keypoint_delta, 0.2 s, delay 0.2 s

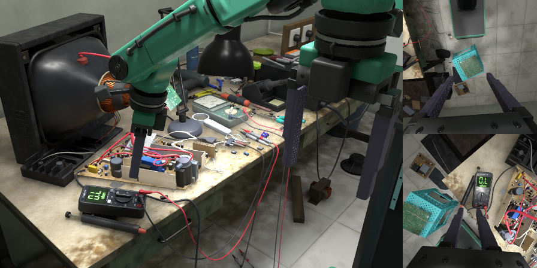R -130 435 669, -22 98 1, -4 -1 100, 30. L 141 244 369, 0 100 0, 73 0 -68, 80. Camera 588, 0 47 88, 100 -1 0

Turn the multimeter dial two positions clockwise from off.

R505492493500500501500500501 L500500500500500500500500500
